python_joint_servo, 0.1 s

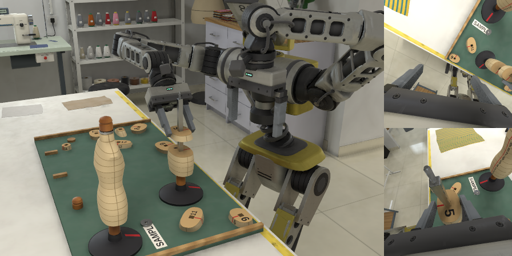R joints 104 37 -93 114 -80 43 4, 421 37 200, 21 71 -67, 96 -28 0, 54. L joints -31 135 49 92 128 -96 34, 419 275 287, 0 0 -100, 0 -100 0, 110. Torso joints 378. Base. Camera 1074 810 613, -62 -69 -38, -74 67 0
right.servo_j([1.824, 0.650, -1.625, 1.989, -1.402, 0.744, 0.071])
right.gripper.move(0.054)
left.servo_j([-0.538, 2.354, 0.859, 1.609, 2.231, -1.673, 0.601])
left.gripper.move(0.110)
torso.move(0.378)
base.move(0.000, 0.000, 0.000)

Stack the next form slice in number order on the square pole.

right.servo_j([1.775, 0.653, -1.682, 2.013, -1.493, 0.680, 0.096])
right.gripper.move(0.050)
left.servo_j([-0.537, 2.355, 0.860, 1.608, 2.232, -1.675, 0.601])
